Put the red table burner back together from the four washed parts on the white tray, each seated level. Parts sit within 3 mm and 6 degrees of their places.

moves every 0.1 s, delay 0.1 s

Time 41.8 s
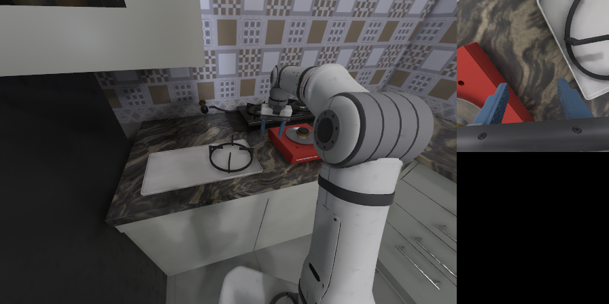C539 R540593392501600500402501518061e544528299

R448500479500496501500
R448499479500496501500
R448499480500496501500
R451501481500496500500
R458505483499497500500
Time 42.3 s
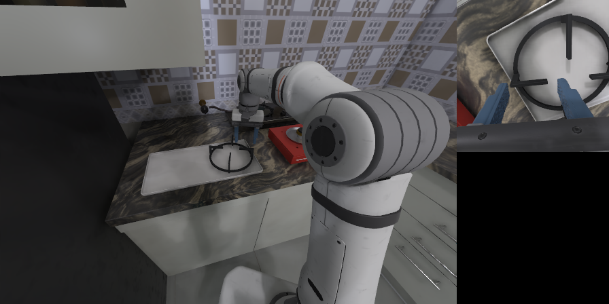C539 R512593381501600501401501510061e537525291

R468509488
R482513493
R492511497
R498506499
hold
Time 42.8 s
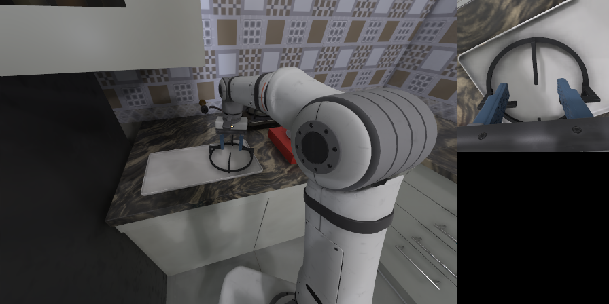C539 R503598377501600500400501509061e534526290

hold
hold
R499506500500500501464
R498513500
R498517501501501500500
R498517501
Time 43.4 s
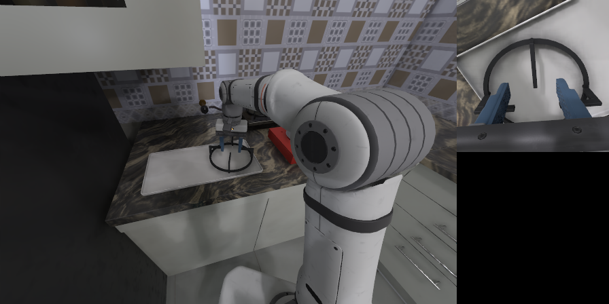C539 R502602377499600500400499509049e534526291

R499515500
R500512499
R500506499
hold
R500500500
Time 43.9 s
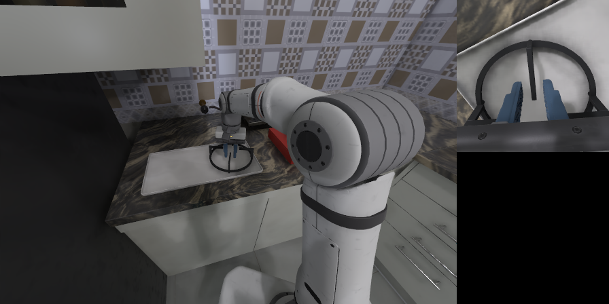C539 R502608377500600501400500510025e533526292

hold
R500500500500500500474
hold
hold
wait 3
R500499500
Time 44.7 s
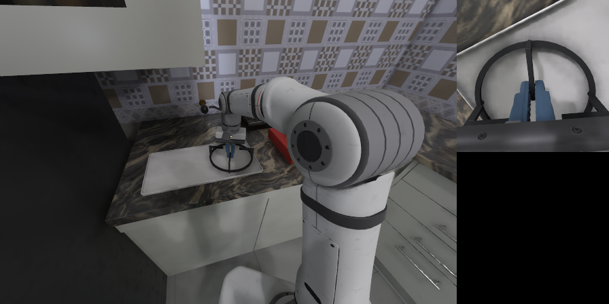C539 R502608377500600501400500510006e533526292

R500496500
R500492500
R500489500
R500488500
R500487500
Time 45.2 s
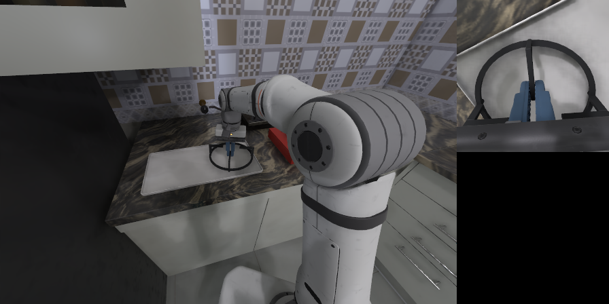C539 R502605377500600500400500510006e534526291

R500487500
R500488500
R500490500
hold
hold
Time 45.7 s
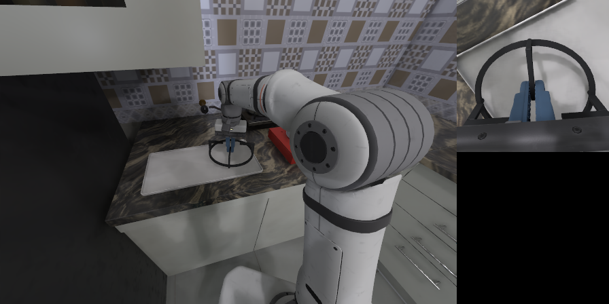C539 R502600377500600500400500510006e534526290

hold
R507492502
R516484504
R527476507501503500500
R535472510501505500500
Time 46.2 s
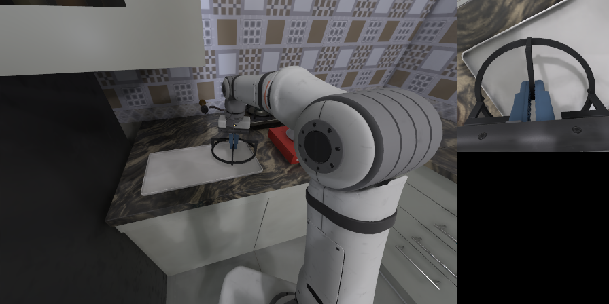C539 R508595379500600500401500511005e536525290

R542470512502507500500
R545471512502508500500
R547475513501508499500
R548480514501508499500
R550485515501508499500
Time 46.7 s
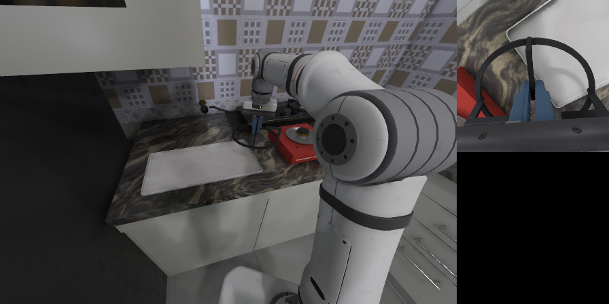C539 R532581386500600501403499525006e543525292

R552488515502508499500
R552492515502509499500
R552495515501509499500
R552498515501508499500
R552499516502508499500
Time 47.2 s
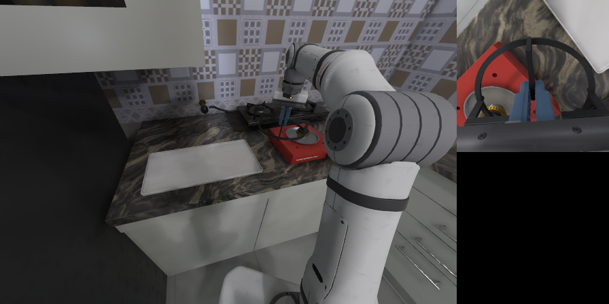C539 R560578394501600502408500540006e551529300

R552499516502508499500
R550502515501508499500
R538514511501506499500
R523524507501503499500
R509523502501501499500
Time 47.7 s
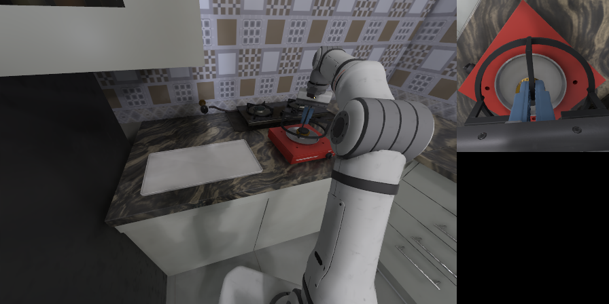C539 R582584401502600504414500551006e559534308

R502517501
R499508499
hold
hold
hold
R500500500502500499500
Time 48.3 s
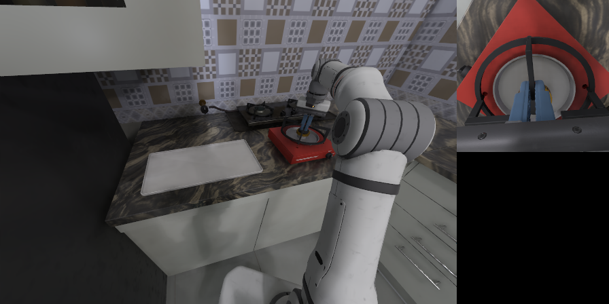C539 R583589401502600504414500551006e559534308

R501501500503500498500
R501502500504500498500
R500502500504500498500
R500502499503500497500
R500501499503500497500
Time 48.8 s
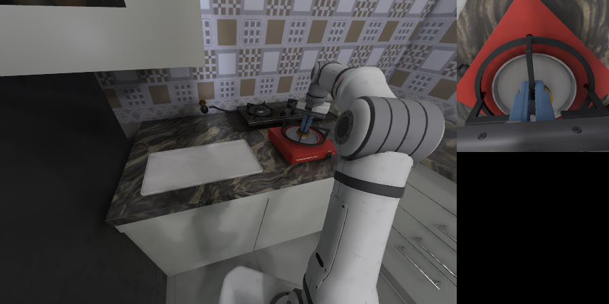C539 R583591402505599509414500551006e558532305

hold
hold
R500499500
hold
hold
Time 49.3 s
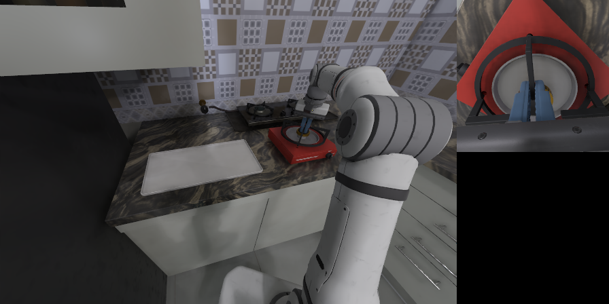C539 R583592401507599510414501551006e558532304

R500500500503500499500
R500502500505500498500
R500502499504500498500
R500502499
R500504500
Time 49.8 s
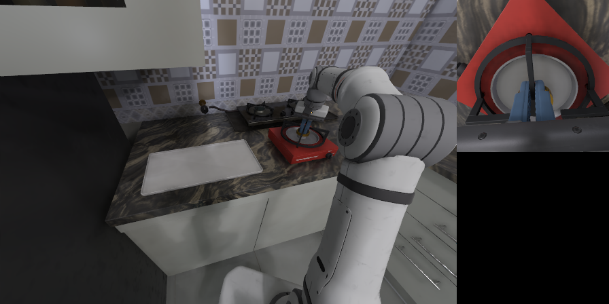C539 R583593401508599514414500551006e557530302

R500503500
R500503500
R500502500
hold
R500500499
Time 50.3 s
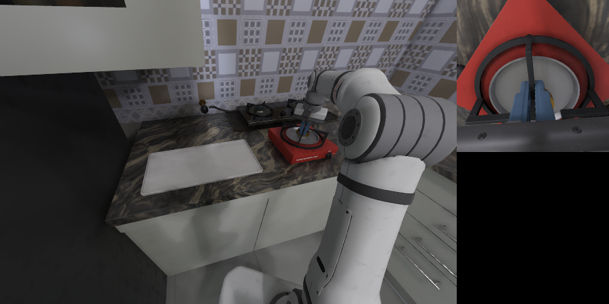C539 R583595402509598515414500551006e557530302

hold
hold
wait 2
R500501500499500501540
R500501500499500501540
R500501500500500500540
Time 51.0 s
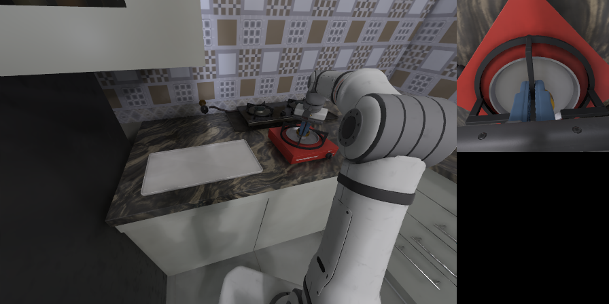C539 R583596402508599515414500551012e557530302

R500500500500500500536
hold
hold
hold
hold
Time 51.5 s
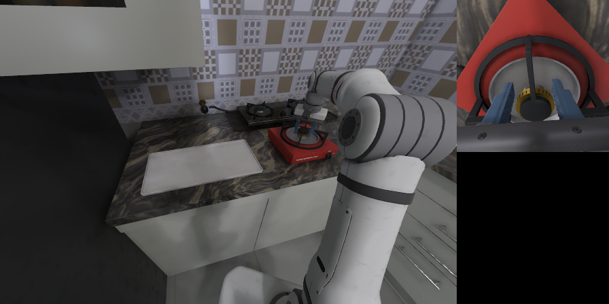C539 R583596402508599515414500551048e557530302

R499495499
R498485497
R495472492498500501500
R491461484494500504500
R488458480491500505500
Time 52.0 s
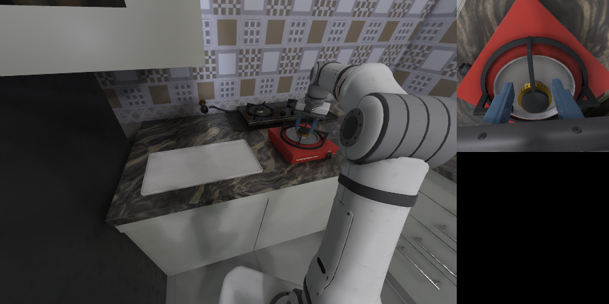C539 R581585398506599511414500551048e557530300

R488460479491500505500
R489468482493500504500
R492477487496500503500
R495486492
R498494497499500500500
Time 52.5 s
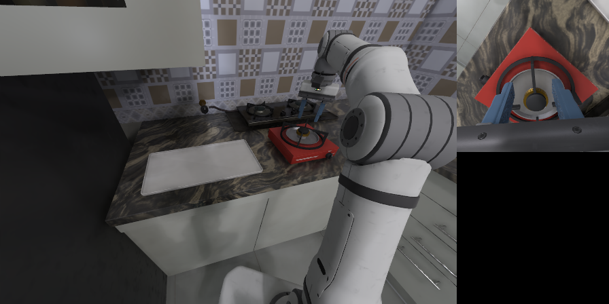C539 R576570390500600501414499551048e556529300

R500499499499500500500
hold
hold
hold
hold
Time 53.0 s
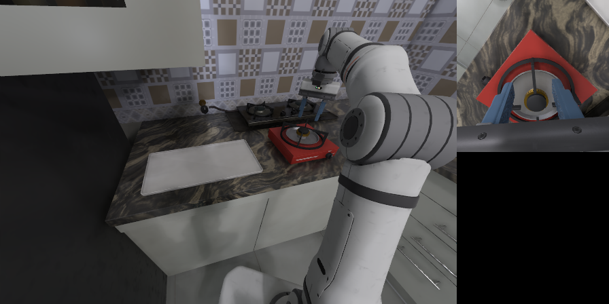C539 R576570390500600500414500551048e556529300

hold
hold
hold
hold
hold
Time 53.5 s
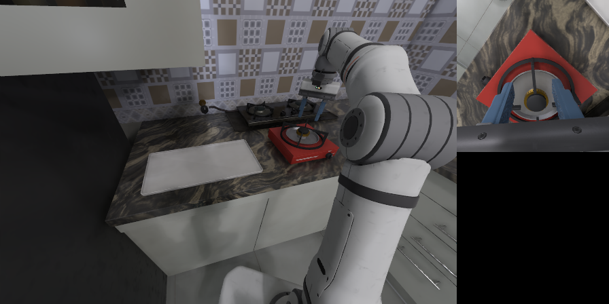C539 R576570390500600500414500551048e556529300

done
